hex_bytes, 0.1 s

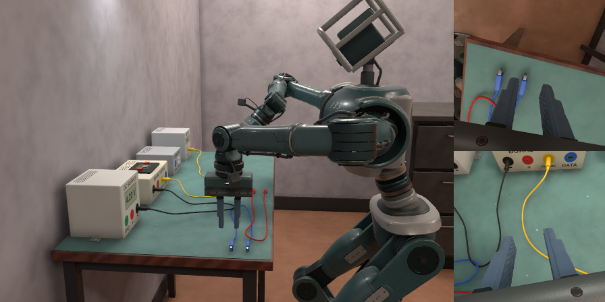R 16 336 1433, -70 71 -11, -15 1 99, 34. L 2 415 976, 0 100 -1, -100 0 9, 26. Base. Camera 1280, 0 24 97, 100 1 0

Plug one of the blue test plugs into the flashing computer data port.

800800800800800800B0A800800800800800800C408007A0801
